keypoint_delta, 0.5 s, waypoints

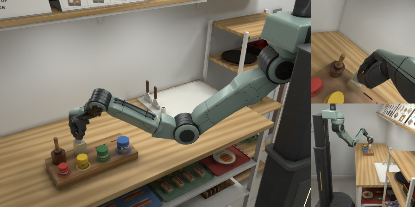R -310 784 1066, -11 99 2, -64 -9 76, 5, tips 19 42 148, 31 65 149, 8 67 149, -14 52 67. Base. Camera 928, 1 51 86, 100 -2 0

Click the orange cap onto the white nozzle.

R500499500503501496498500503t500498500i500502500m500502500r500499501 B500500501
